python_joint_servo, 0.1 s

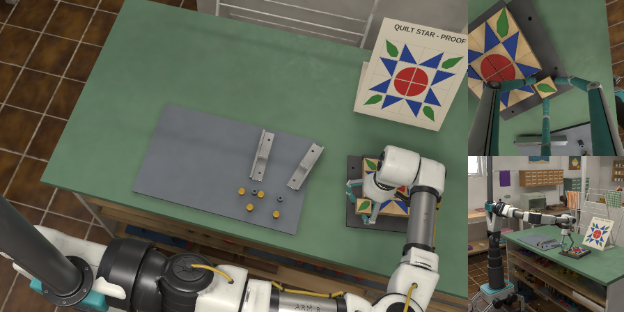R joints 61 90 -68 87 -90 80 48, 424 -574 32, 0 0 -100, -63 77 0, 48, tips 0 -31 199, 25 15 199, -27 16 200. Torso joints 325. Base. Camera -82 -333 1333, 39 10 -91, 25 -97 0
arm.servo_j([1.072, 1.565, -1.183, 1.520, -1.568, 1.402, 0.840])
arm.gripper.move(0.048)
arm.move_thumb(0.000, -0.031, 0.199)
arm.move_index(0.025, 0.015, 0.199)
arm.move_middle(-0.027, 0.016, 0.200)
torso.move(0.325)
base.move(0.000, 0.000, 0.000)

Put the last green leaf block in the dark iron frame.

arm.servo_j([1.062, 1.627, -1.188, 1.671, -1.679, 1.302, 0.970])
arm.gripper.move(0.050)
arm.move_index(0.026, 0.016, 0.199)
